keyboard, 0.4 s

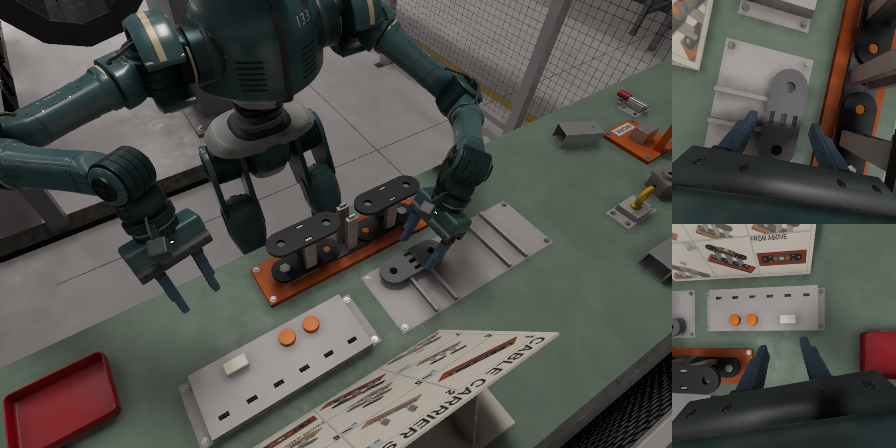R -216 558 328, 27 92 -28, -73 1 -69, 43. L 165 690 508, -32 93 -20, -52 0 85, 72. Base. Camera 746, 0 77 64, 100 1 0

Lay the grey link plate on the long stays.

L> a4 f28 s3
